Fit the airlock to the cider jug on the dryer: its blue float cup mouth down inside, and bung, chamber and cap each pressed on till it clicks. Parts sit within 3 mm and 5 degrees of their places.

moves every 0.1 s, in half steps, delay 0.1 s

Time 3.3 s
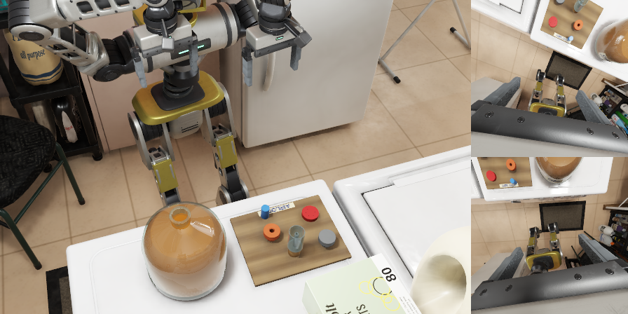C548 R461678469500600500411500454110e392644476 L518684476500600500411500454110e543642542

hold
R500494500 L500494500
R500480500e500482500 L500480500e500482500
R500466500e500464500 L500466500e500464500
R500462500e498458499 L500462500e502456501
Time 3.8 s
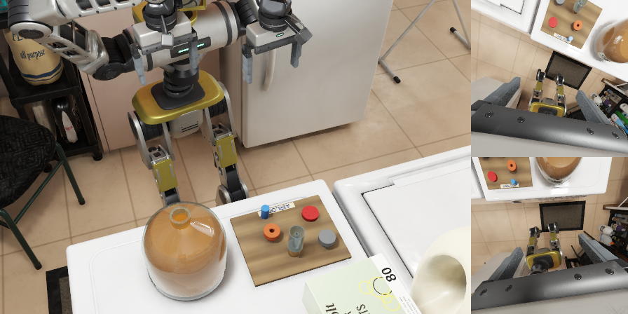C548 R461674469500600500411500454110e392640477 L518679476500600500411500454110e543639542

R500468500e498464499 L500468500e502464501
R500482500e500480500 L500482500e502480501
hold
hold
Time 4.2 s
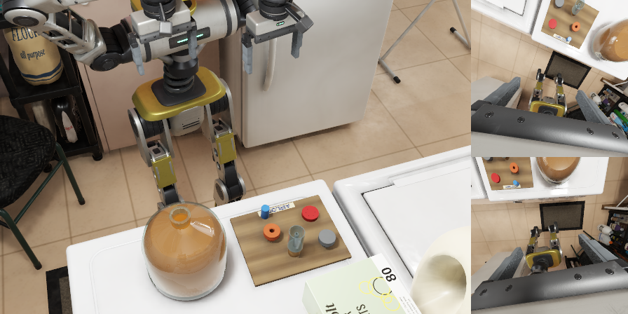C548 R461670469500600500411500454110e392636476 L518675476500600500411500454110e543634542

hold
hold
B500500502
B500500511
B500500526
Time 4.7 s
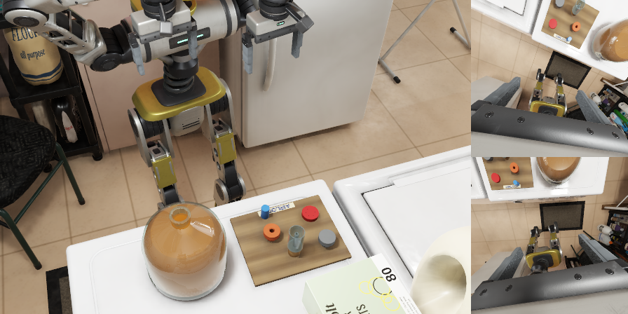C548 R462670469500600500412500453110e393636476 L519675477500600500412500453110e543634543

B500500542
R504500502 L504500502 B500500555
B500500564
B500500568
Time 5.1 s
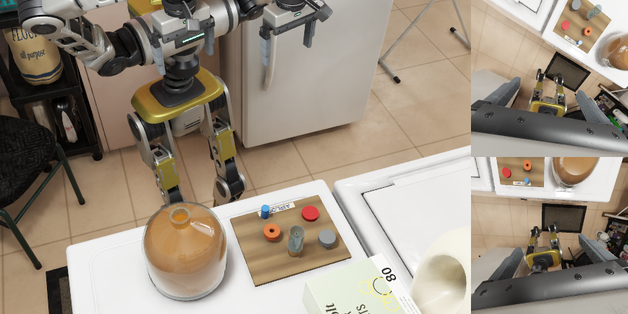C548 R473670471500600500419500442110e402636470 L529675486500600500419500442110e544634553

B500500568
B500500563
B500500555
B500500543
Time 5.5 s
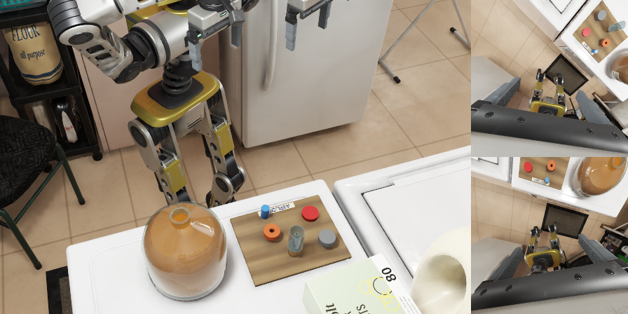C548 R491670477500600500433500426110e424636459 L542675504500600500433500426110e542634575

B500500529
R499500497 B500500513
L499500497
hold
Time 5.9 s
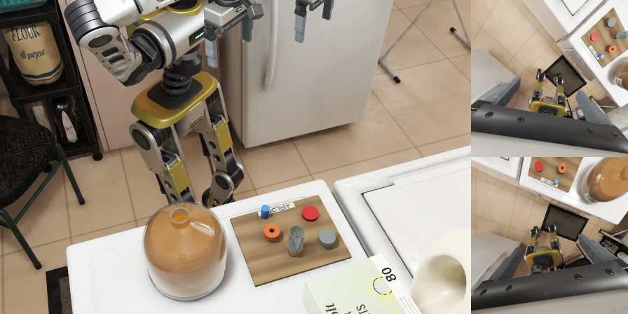C548 R495670479500600500437500422110e429636458 L545675509500600500437500422110e540634579

R498500499
hold
hold
hold
R504516488500504500460
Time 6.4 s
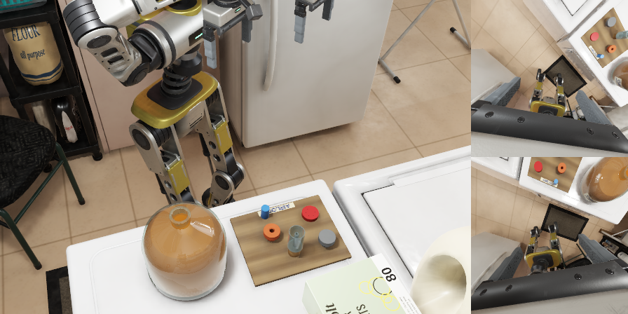C548 R495670479500600500437500422110e429636458 L545675508500600500437500422110e540634579

R510532476500508500460
R518548462500510500467
R521560452500512500500e503520477
R523572447500514500500e504522475
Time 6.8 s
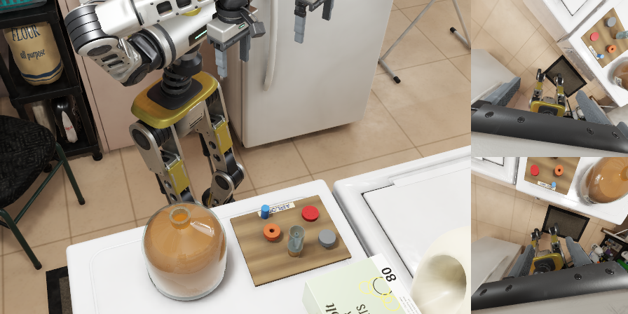C548 R498680471500600500432500427062e430639454 L545675508500600500437500422110e540634579

R524576445500514500500e509526473
R524578442500512500500e510528472
R524578441500512500500e514528473
R525578443498514499500e516528474
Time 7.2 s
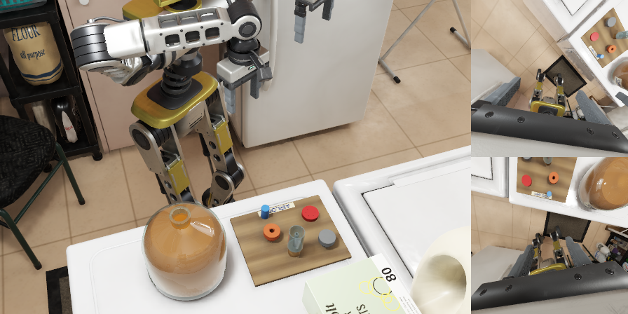C548 R503697458499600500425500434062e432645448 L545675508500600500437500422110e540634579

R525578443498514499500
R525578443501514498500e520546466
R525580443501514498500e521548468
R525580443498512499500e525544475
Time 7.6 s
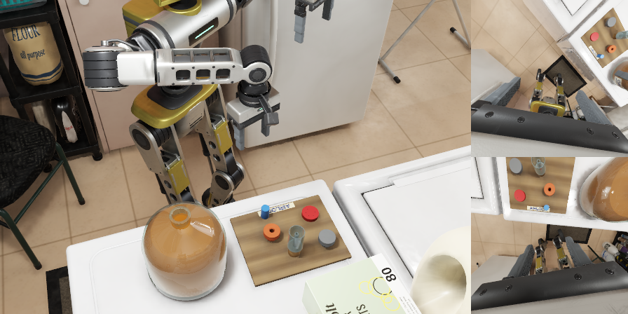C548 R508712448500600501419500442062e436651443 L545675508500600500437500422110e540634579

R523580444498512499500e525550475
R523580447500514500500e524552476
R523580447500514500500e527544483
R523582447498514499500e530542486
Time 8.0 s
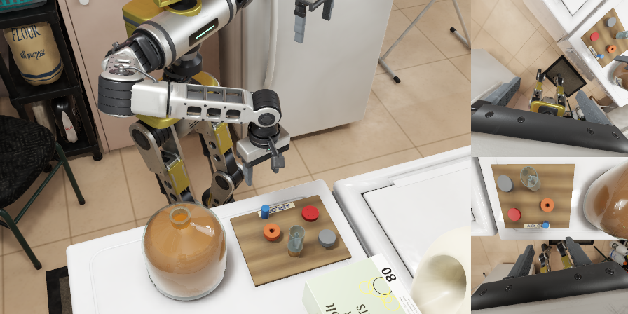C548 R514732434500600501413500451062e443665436 L545675508500600500437500422110e540634579

R522582450498514499500e526554484
R518574457498512499500e523552487
R515562467498512499500
R511546479500510500500
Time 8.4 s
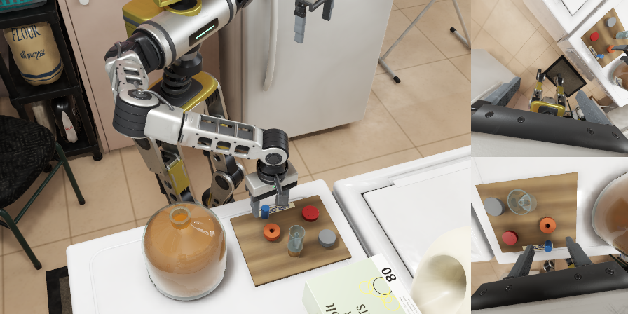C548 R518748425500600500408500460062e449675434 L545675508500600500437500422110e540634579

R507534486501508498500
R502522492
R499512497498502499500
R500504500
